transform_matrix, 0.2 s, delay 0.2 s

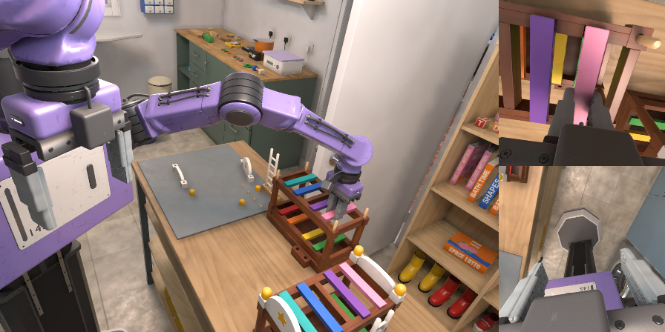R 348 -90 544, 0 0 -100, 0 -100 0, 94. L 554 508 193, 0 1 -100, 87 -49 0, 21. Base. Camera 644 -273 793, -37 76 -54, 87 49 10
right matrix: 1.000 -0.001 0.001 0.348 -0.001 -1.000 0.000 -0.090 0.001 0.000 -1.000 0.544; gripper: 0.094
left matrix: 0.487 0.873 0.004 0.554 0.873 -0.487 0.006 0.508 0.007 0.000 -1.000 0.193; gripper: 0.021
base: 0.000 0.000 0.000

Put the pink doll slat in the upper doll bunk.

left matrix: 0.487 0.873 0.005 0.554 0.873 -0.487 0.006 0.508 0.007 0.001 -1.000 0.191; gripper: 0.012
